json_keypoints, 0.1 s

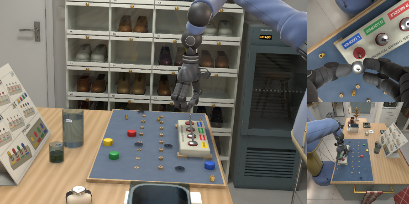R 540 -263 104, -1 0 -100, 55 84 0, 19, tips 0 -22 159, 15 18 160, -15 20 160. Camera 563 1376 610, 6 -96 -29, -100 -8 4
{"arm": {"points": [540.6, -263.2, 223.8, 529.0, -279.4, 103.9, 550.3, -246.9, 103.8], "thumb": [0.0, -22.2, 158.8], "index": [15.2, 18.4, 159.7], "middle": [-15.2, 20.0, 160.5]}}

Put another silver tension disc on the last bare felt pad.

{"arm": {"points": [539.1, -261.8, 223.2, 531.5, -271.8, 103.2, 544.7, -251.6, 103.1], "thumb": [0.0, -18.8, 157.4], "index": [15.2, 16.7, 158.7], "middle": [-15.2, 15.1, 158.0]}}
